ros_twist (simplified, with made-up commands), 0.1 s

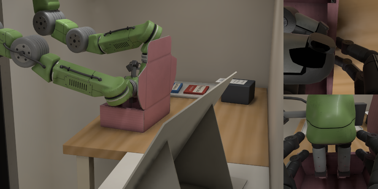R 560 99 105, 6 99 -12, 100 -6 0, 86, tips 18 -51 147, 18 51 147, -18 54 146, -18 -49 147. L 562 115 34, 0 0 -100, 6 100 0, 6, tips 19 11 144, 18 -11 145, -18 -11 144, -18 10 144. Base. Camera 1074 -1336 464, -34 91 -25, 94 35 0

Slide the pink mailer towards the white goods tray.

right_twist: {linear: {x: -0.003, y: -0.007, z: 0.004}, angular: {x: 0.00, y: 0.00, z: 0.00}}
right_gripper: {position: 0.086}
right_thumb: {thumb_x: 0.000, thumb_y: 0.000, thumb_z: 0.000}
right_index: {index_x: 0.000, index_y: 0.000, index_z: 0.000}
right_middle: {middle_x: 0.000, middle_y: -0.010, middle_z: 0.000}
right_ring: {ring_x: 0.000, ring_y: 0.000, ring_z: 0.000}
left_twist: {linear: {x: 0.000, y: 0.000, z: 0.000}, angular: {x: 0.00, y: 0.00, z: 0.00}}
left_gripper: {position: 0.000}
left_thumb: {thumb_x: 0.000, thumb_y: -0.016, thumb_z: -0.006}
left_index: {index_x: 0.000, index_y: 0.018, index_z: -0.001}
left_middle: {middle_x: 0.000, middle_y: 0.017, middle_z: -0.008}
left_ring: {ring_x: 0.000, ring_y: -0.012, ring_z: -0.005}
cmd_vel: {linear: {x: 0.000, y: 0.000}, angular: {z: 0.00}}
